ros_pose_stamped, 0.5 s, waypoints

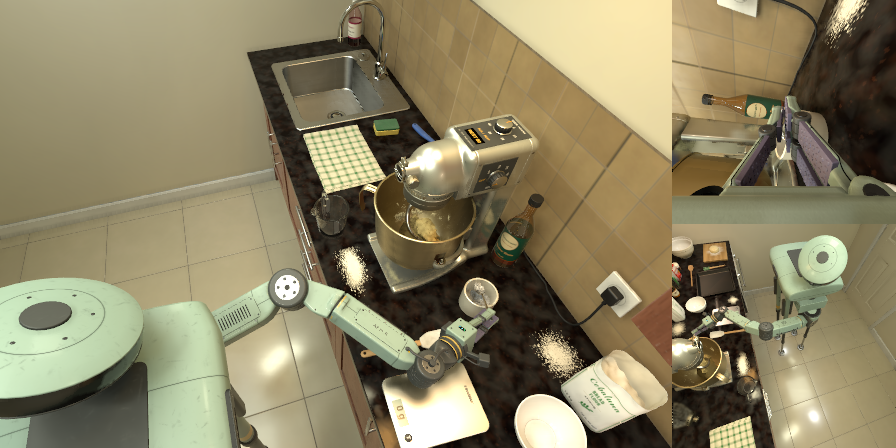R 119 -817 87, 35 -92 -16, -27 6 -96, 2. Camera -204 -303 1037, 60 -19 -78, -30 -95 0
pose: {position: {x: 0.1195, y: -0.8174, z: 0.0872}, orientation: {x: -0.224, y: 0.728, z: -0.646, w: 0.043}}
gripper: {position: 0.0019}

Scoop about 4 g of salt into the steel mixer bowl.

pose: {position: {x: 0.1029, y: -0.8199, z: 0.1240}, orientation: {x: -0.140, y: 0.669, z: -0.709, w: 0.174}}
gripper: {position: 0.0000}
